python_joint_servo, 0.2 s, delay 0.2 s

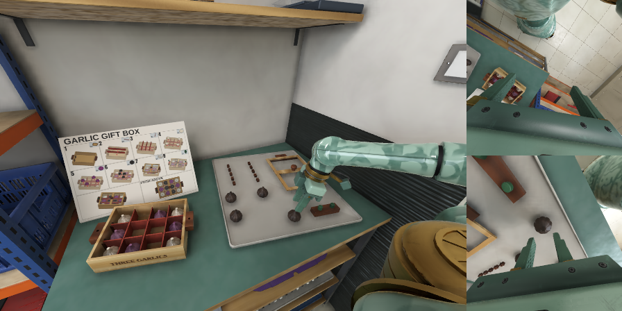R joints 90 105 -95 115 115 -77 -12, 343 -496 84, 16 15 -98, -67 74 0, 36. L joints 139 41 -77 117 -95 136 -144, 310 155 417, 0 0 -100, 0 100 0, 110. Torso joints 276. Base. Head -40 32. Camera 160 -58 534, 65 -55 -53, -65 -76 0
right.servo_j([1.563, 1.829, -1.653, 2.013, 2.003, -1.340, -0.204])
right.gripper.move(0.036)
left.servo_j([2.426, 0.710, -1.345, 2.042, -1.666, 2.381, -2.515])
left.gripper.move(0.110)
torso.move(0.276)
base.move(0.000, 0.000, 0.000)
head.move(-0.701, 0.555)

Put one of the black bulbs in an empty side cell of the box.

right.servo_j([1.559, 1.830, -1.655, 2.004, 2.005, -1.339, -0.226])
